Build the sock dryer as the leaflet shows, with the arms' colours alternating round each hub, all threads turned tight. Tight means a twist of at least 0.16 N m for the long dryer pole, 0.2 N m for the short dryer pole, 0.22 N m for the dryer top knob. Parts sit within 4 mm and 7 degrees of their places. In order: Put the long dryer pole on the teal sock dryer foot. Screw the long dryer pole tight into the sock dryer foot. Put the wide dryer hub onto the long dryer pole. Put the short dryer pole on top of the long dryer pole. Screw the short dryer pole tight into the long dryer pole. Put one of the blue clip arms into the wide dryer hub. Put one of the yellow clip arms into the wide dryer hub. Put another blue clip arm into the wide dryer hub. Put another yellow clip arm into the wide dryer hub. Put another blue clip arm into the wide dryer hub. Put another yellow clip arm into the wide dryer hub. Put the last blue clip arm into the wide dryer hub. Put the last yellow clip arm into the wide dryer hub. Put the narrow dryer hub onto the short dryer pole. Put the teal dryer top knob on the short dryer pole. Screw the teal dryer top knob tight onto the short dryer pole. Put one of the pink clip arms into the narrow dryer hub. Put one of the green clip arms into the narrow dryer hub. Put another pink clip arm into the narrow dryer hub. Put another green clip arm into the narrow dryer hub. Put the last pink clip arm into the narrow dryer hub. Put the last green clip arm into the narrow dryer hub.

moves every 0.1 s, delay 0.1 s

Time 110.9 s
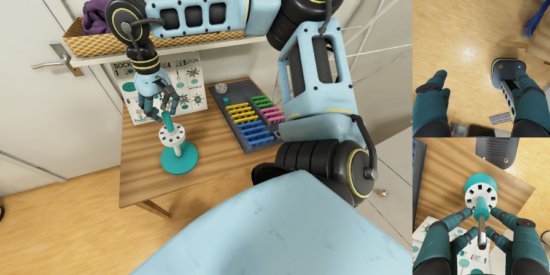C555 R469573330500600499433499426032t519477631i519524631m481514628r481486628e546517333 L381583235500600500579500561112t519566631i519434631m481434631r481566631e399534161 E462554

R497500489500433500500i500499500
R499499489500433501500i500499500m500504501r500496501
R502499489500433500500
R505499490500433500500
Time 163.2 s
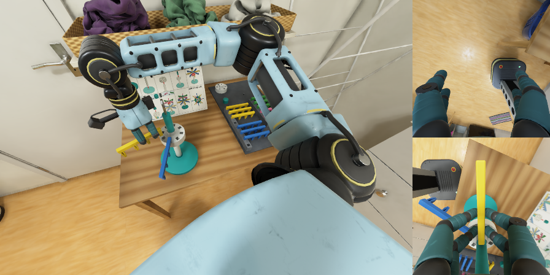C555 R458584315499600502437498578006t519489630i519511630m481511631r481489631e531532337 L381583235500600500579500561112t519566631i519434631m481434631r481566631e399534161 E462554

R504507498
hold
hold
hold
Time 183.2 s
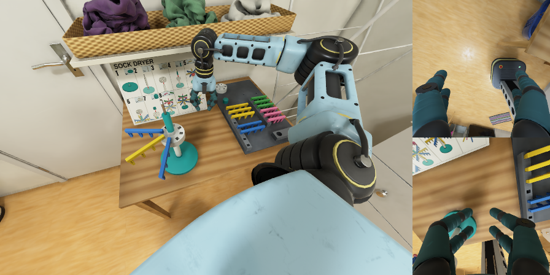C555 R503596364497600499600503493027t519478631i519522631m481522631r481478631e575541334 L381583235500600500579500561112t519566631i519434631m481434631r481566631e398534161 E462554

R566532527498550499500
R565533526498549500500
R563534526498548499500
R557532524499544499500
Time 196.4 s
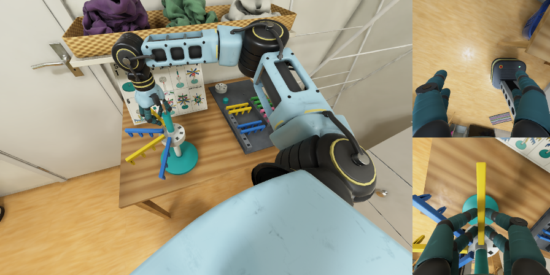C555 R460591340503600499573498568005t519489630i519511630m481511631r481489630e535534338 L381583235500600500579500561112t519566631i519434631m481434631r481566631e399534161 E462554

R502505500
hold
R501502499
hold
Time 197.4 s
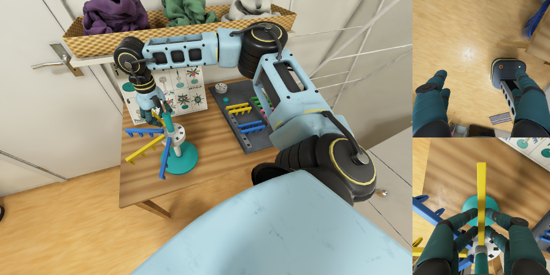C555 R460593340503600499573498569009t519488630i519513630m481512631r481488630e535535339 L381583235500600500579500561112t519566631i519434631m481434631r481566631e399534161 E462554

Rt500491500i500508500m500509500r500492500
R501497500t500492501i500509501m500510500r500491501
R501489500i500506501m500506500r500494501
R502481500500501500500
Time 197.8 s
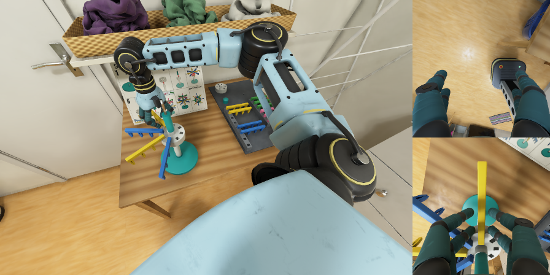C555 R460593340503600499573498569025t519479631i519521631m481521631r481480631e535535339 L381583235500600500579500561112t519566631i519434631m481434631r481566631e399534161 E462554

R507478502500503500500
R514480505500507501500r500499500
R526486509500515501500
R539493513500522501500
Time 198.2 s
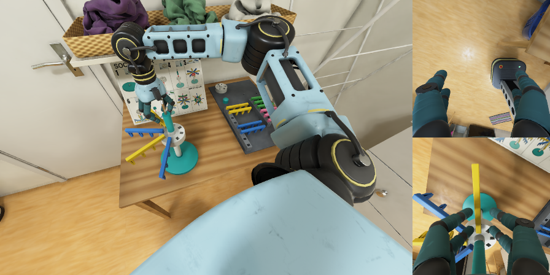C555 R464585342502600499578499562027t519479631i519522631m481522631r481478631e540532339 L381583235500600500579500561112t519566631i519434631m481434631r481566631e399534161 E462554

R554503515500530501500
R564511515500536502500
R570520512499540502500
R571526510499542501500e567518487
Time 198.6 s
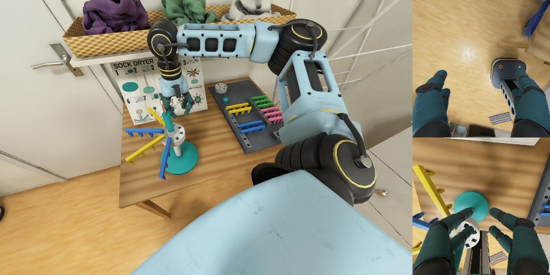C555 R484588347499600499597502526027t519478631i519522631m481522631r481478631e561536338 L381583235500600500579500561112t519566631i519434631m481434631r481566631e399534161 E462554

R571530509498542500500e564520481
R570530509499542500500e561522475
R570531509499542500500
R571530509499542500500
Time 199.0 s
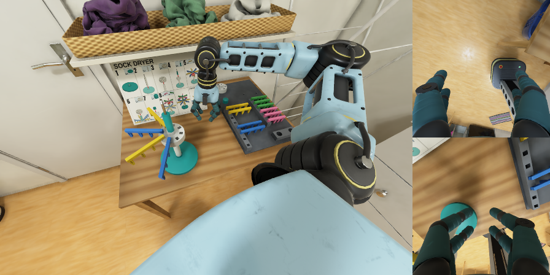C555 R509598350497600499597503474027t519478631i519522631m481522631r481478631e584543329 L381583235500600500579500561112t519566631i519434631m481434631r481566631e398534161 E462554

R571530510498542499500
R571530511498542499500
R570530511498542499500
R568530511498541499500
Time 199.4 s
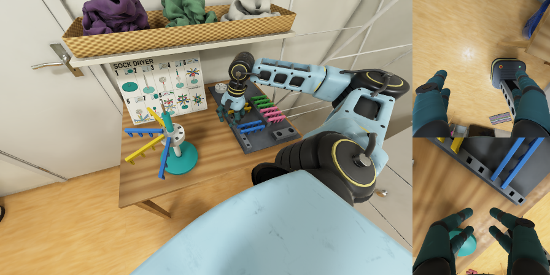C555 R530608353495600498576502435027t519478631i519522631m481522631r481478631e597550318 L381583235500600500579500561112t519566631i519434631m481434631r481566631e398534161 E462554

R562528510498537499500e523515463
R554526509499532499500
R540523506499524499500
R527521504500516499500
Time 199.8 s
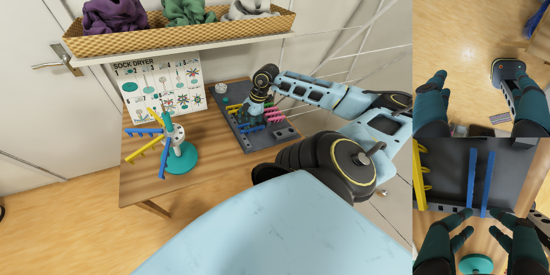C555 R553619357494600498537500407027t519478631i519522631m481522631r481478631e607556302 L381583235500600500579500561112t519566631i519434631m481434631r481566631e398535161 E462554

R515520502500508499500
R507519500
R502513499
hold
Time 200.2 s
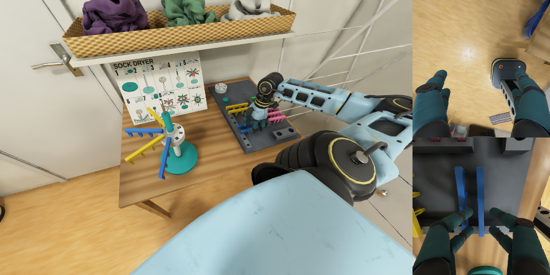C555 R557625358495600498531499405027t519478631i519522631m481522631r481478631e608556301 L381583235500600500579500561112t519566631i519434631m481434631r481566631e398535161 E462554

R500501499
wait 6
R500499499
hold
hold
R499504499t500505500i500495500m500495500r500505500
R498508499
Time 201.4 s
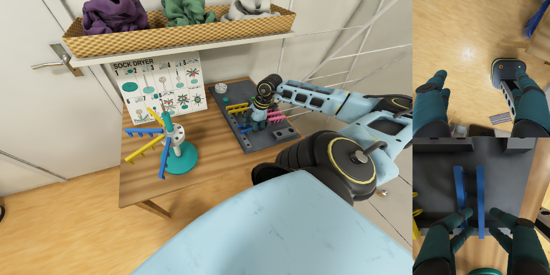C555 R556626358495600498531500405027t519479631i519522631m481522631r481478631e608556302 L381583235500600500579500561112t519566631i519434631m481434631r481566631e398535161 E462554

R498510499500499500500t500505500i500495500m500495500r500505500
R499509499t500505500i500495500m500495500r500505500
R501506499t500505500i500495500m500495500r500505500
R501503499t500505500i500495500m500495500r500505500
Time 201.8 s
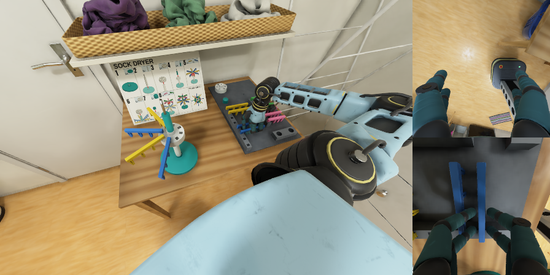C555 R556629357495600498532499405014t519486631i519516631m481516631r481485631e607556303 L381583235500600500579500561112t519566631i519434631m481434631r481566631e398535161 E462554

Rt500504500i500495500m500495500r500505500
R500499499t500505498i500492497m500492497r500508497
R500492499t500514493i500479489m500479489r500521489
R500485499t500520489i500470482m500470482r500529482
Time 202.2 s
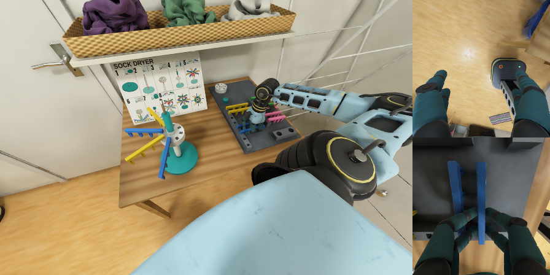C555 R556629357495600498532500405008t519488631i519513631m481513631r481488631e607556303 L381583235500600500579500561112t519566631i519434631m481434631r481566631e398535161 E462554

R498478499500499500500t500517491i500473485m500474485r500526485
R493474498501496500500t500516492i500475486r500524486e500503499
R483470497501491500500t500515492
R474467495501487499500
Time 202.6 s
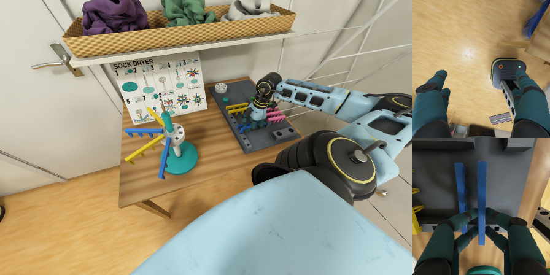C555 R555623357495600498533500406006t519490630i519512631m481511631r481489630e608556302 L381583235500600500579500561112t519566631i519434631m481434631r481566631e398535161 E462554

R465464494500482499500i500474485
R459462493500480499500t500516491r500525485
R455463492500478499500t500517491i500472483m500473483r500527484
R452466491501478500500t500518491m500472483r500527483
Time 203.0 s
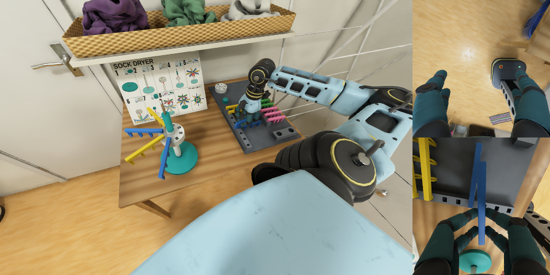C555 R543611356497600498551500414006t519490630i519512631m481511631r481489630e604554308 L381583235500600500579500561112t519566631i519434631m481434631r481566631e398535161 E462554

R450469490501478500500t500519490i500470481m500470481r500529482
R448471490500478500500r500529481
R446473490500478500500
R445476491500478500500e458478533
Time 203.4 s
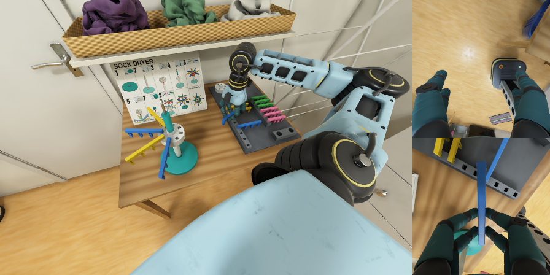C555 R526599353498600499572500431005t519490630i519511630m481511630r481490630e595549320 L381583235500600500579500561112t519566631i519434631m481434631r481566631e398534161 E462554

R444478490500478500500e455476530
R444479490500478500500e453475526
R444480490500478500500
R444482490500478500500
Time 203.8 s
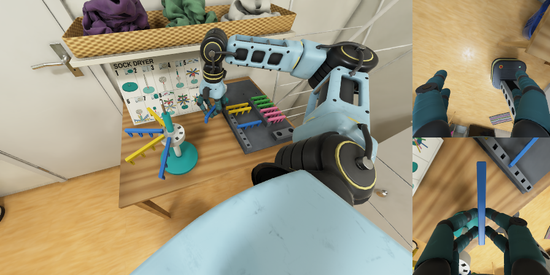C555 R506591350500600498588499453005t519490630i519511630m481511630r481490630e580540332 L381583235500600500579500561112t519566631i519434631m481434631r481566631e398534161 E462554

R444485491500478500500
R445488491500479500500
R451492492500481500500
R460496493500484501500
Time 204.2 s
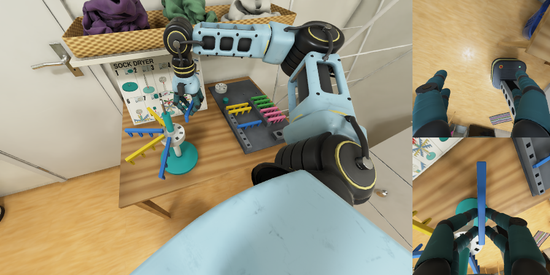C555 R483585346502600498598498482005t519490630i519511630m481511630r481490630e556533338 L381583235500600500579500561112t519566631i519434631m481434631r481566631e398534161 E462554

R473502495500489501500
R485507497500494501500
R494506499500497501500
R499503500
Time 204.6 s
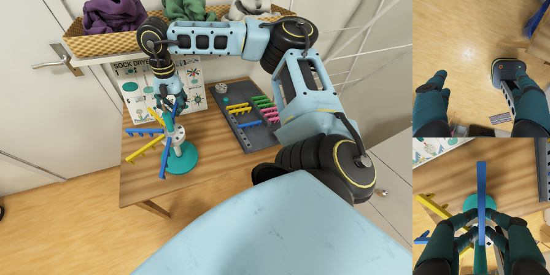C555 R474585345502600498600497495005t519490630i519511630m481511630r481490630e549533339 L381583235500600500579500561112t519566631i519434631m481434631r481566631e399534161 E462554

hold
Ri500469480m500469480
hold
hold
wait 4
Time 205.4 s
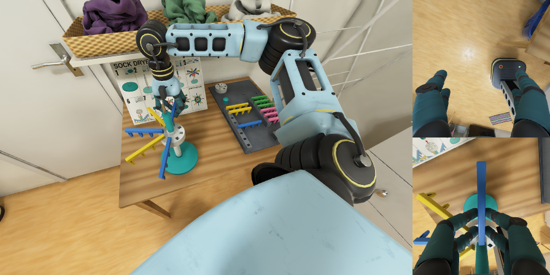C555 R473586345502600498600498496005t519490630i519511630m481511630r481490630e549533339 L381583235500600500579500561112t519566631i519434631m481434631r481566631e399534161 E462554

hold
hold
R502500500
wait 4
R501500500501500500500
R500501500
R500502500
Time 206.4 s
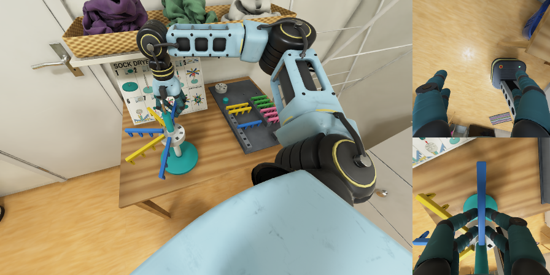C555 R473586345502600499600498496005t519490630i519511630m481511630r481490630e549533339 L381583235500600500579500561112t519566631i519434631m481434631r481566631e399534161 E462554

R501503500
R501503500
R502503500
R501503500
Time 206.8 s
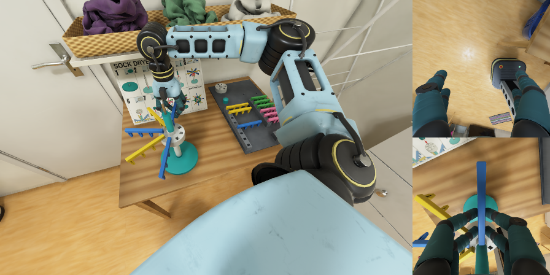C555 R473587345502600499600498496005t519490630i519511630m481511630r481490630e549534339 L381583235500600500579500561112t519566631i519434631m481434631r481566631e399534161 E462554

hold
R501502500
R501502499
R501503499
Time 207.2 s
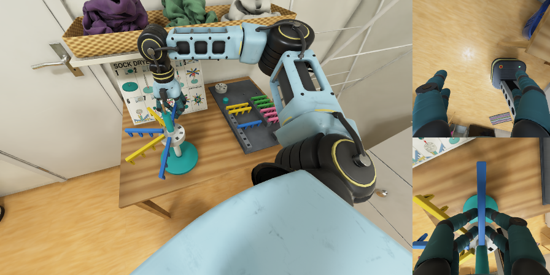C555 R473588345502600499600498496005t519490630i519511630m481511630r481490630e549534339 L381583235500600500579500561112t519566631i519434631m481434631r481566631e399534161 E462554

R501503500
R501504500
R502505500
R502506500
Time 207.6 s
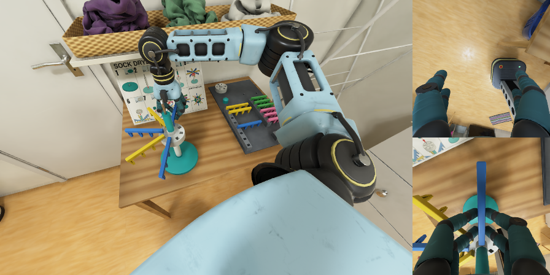C555 R473590345502600499600498496005t519490630i519511630m481511630r481490630e549535340 L381583235500600500579500561112t519566631i519434631m481434631r481566631e399534161 E462554

R502507500
R501507500e499499500
R501506500t500518491r500530481
hold
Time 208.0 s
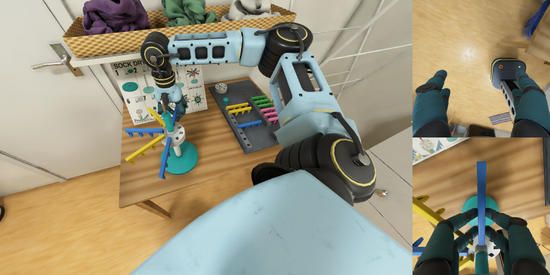C555 R473593345502600499600498496005t519490630i519511630m481511630r481490630e549535340 L381583235500600500579500561112t519566631i519434631m481434631r481566631e399534161 E462554

R501502500
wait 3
R501499500t500509496i500483492m500483492r500516492
Rt499500500i500500501m500501500r500501500
Rt500498500i500502500m500502500r500498500
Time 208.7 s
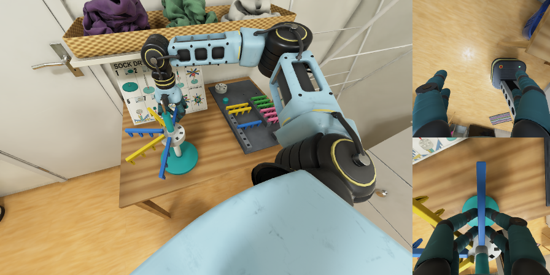C555 R473593345502600499600498496006t519489630i519512631m481512631r481489630e549535340 L381583235500600500579500561112t519566631i519434631m481434631r481566631e399534161 E462554

Rt500496500i500504500m500504500r500496500
R502499500t500492500i500508499m500508500r500491500
R502497499t500491501i500508500m500509500r500490500
R502489499t500494501m500506500r500493500
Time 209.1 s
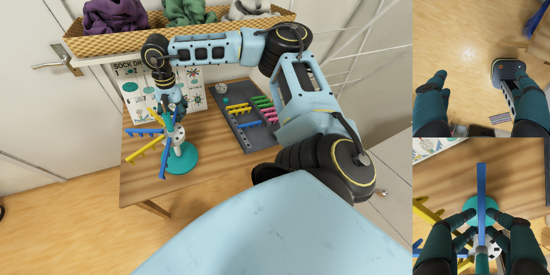C555 R473593345502600499600498496022t518481630i519519631m481519631r481481631e549535340 L381583235500600500579500561112t519566631i519434631m481434631r481566631e399534161 E462554

R502481500
R506479503500502500500
R512482508500505500500
R524487515500511501500
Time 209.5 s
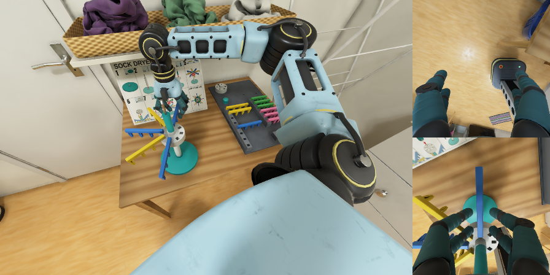C555 R475586346502600499600498493027t518478631i519522631m481522631r481478631e551533339 L381583235500600500579500561112t519566631i519434631m481434631r481566631e399534161 E462554

R536492523500516501500
R548500531500522501500
R556507536500526501500
R560515539500529501500
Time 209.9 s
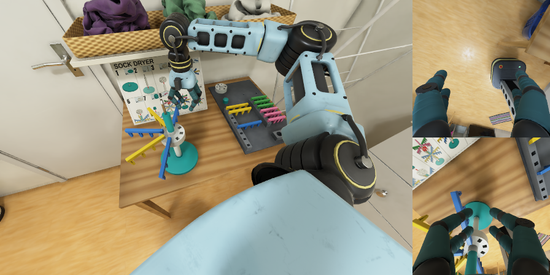C555 R487585354500600499596500473027t518478631i519522631m481522631r481478631e560534338 L381583235500600500579500561112t519566631i519434631m481434631r481566631e399534161 E462554

R562521539500530500500
R562526538500531500500
R561530537500531500500e535515485
R560532536500530500500e529514486
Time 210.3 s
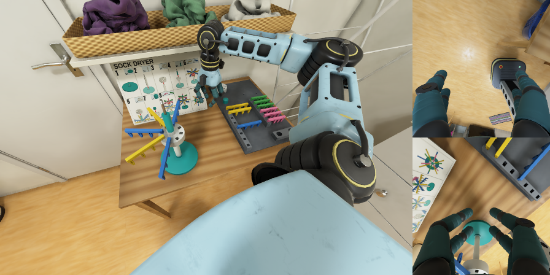C555 R509593368498600498580501440027t518478631i519522631m481522631r481478631e576541334 L381583235500600500579500561112t519566631i519434631m481434631r481566631e398534161 E462554

R559534536500529500500e524513487
R558537536500528500500e518511489
R556539535500527500500
R551539532500524500500
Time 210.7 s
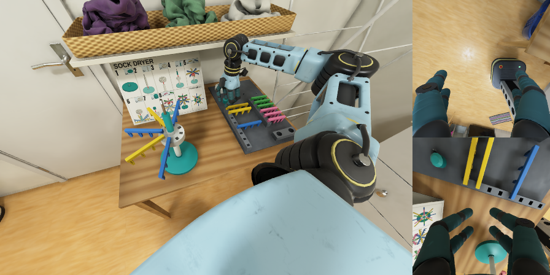C555 R529605381496600498554500416027t518478631i519522631m481522631r481478631e585545329 L381583235500600500579500561112t519566631i519434631m481434631r481566631e398534161 E462554

R544537528500520500500
R532534521501515500500
R522530514501510500500
R511526507
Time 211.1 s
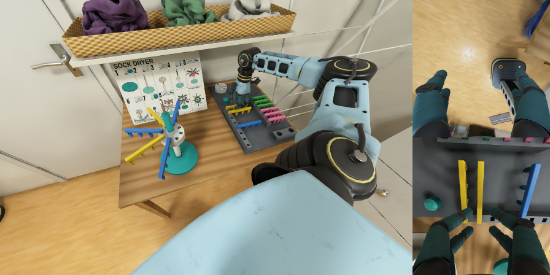C555 R545619391495600498531500405027t518478631i519522631m481522631r481478631e586549328 L381583235500600500579500561112t519566631i519434631m481434631r481566631e398534161 E462554

R504522502501502500500
R501514500
hold
hold
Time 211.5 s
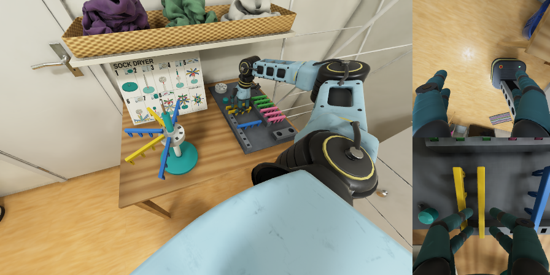C555 R546625392495600499530500405027t518478631i519522631m481522631r481478631e586550328 L381583235500600500579500561112t519566631i519434631m481434631r481566631e398534161 E462554

hold
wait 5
R499499498
hold
hold
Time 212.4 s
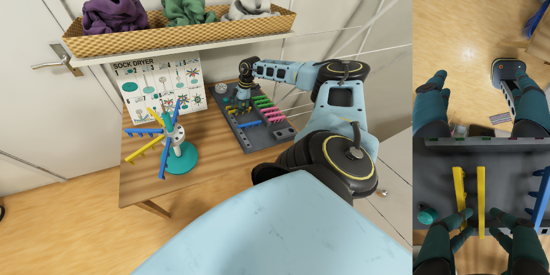C555 R546625391495600499530500405027t518478631i519522631m481522631r481478631e586550328 L381583235500600500579500561112t519566631i519434631m481434631r481566631e398534161 E462554

hold
R499503499t500505500i500495500m500496500r500504500
R498507498
R498510498t500505500i500495500m500496500
R499510499t500505500i500495500m500496500r500504500
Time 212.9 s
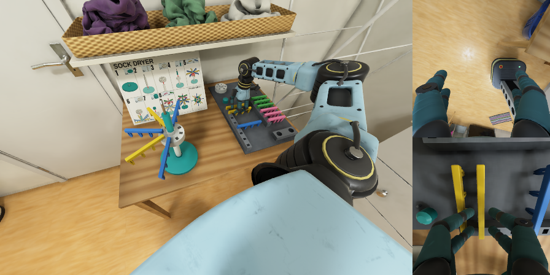C555 R545627391495600499530500405019t518483631i519518631m481519631r481481631e585550329 L381583235500600500579500561112t519566631i519434631m481434631r481566631e398534161 E462554

R500507499t500505500i500495500m500496500r500504500
Rt500505500i500495500m500496500r500504500
Rt500504500i500495500m500496500r500503501
R500498499t501500500i500499500m500496500r500503501
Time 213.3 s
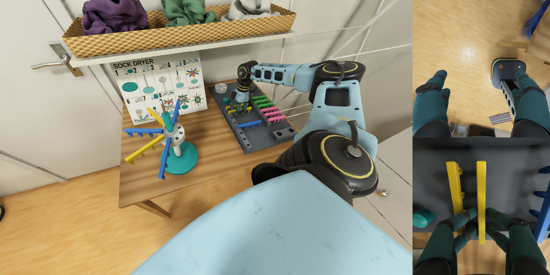C555 R545629391495600499530500405010t518488631i519514631m481515631r481485630e585550329 L381583235500600500579500561112t519566631i519434631m481434631r481566631e398534161 E462554

R500492499m500496500r500504500
R500485499t500507497i500491496m500493497r500507497
R498476497t500517492i500476488m500480490r500521489
R495469493t499524487i500466479m500469480r500531480
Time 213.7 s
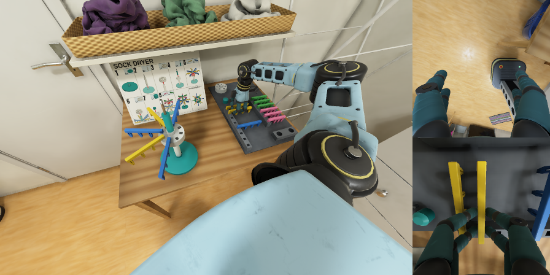C555 R545627391495600499530500405009t519488631i519513631m481512631r481487631e585550329 L381583235500600500579500561112t519566631i519434631m481434631r481566631e398534161 E462554

R485465486500499500500t500521489i500468481m500471483r500529483
R476465477500498499500t500520490i500470482m500473484r500527484
R467467469499497499500t500519490r500526485
R462469464499496499500i500471483m500474485
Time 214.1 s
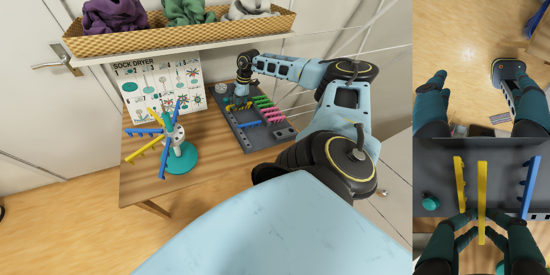C555 R540616387496600499531501405005t519490630i519512631m481511630r481489630e588549327 L381583235500600500579500561112t519566631i519434631m481434631r481566631e398534161 E462554

R458471462499493499500
R458472461499490499500t500519491r500525486e491490505
R457473460500488499500
R458473460500486500500
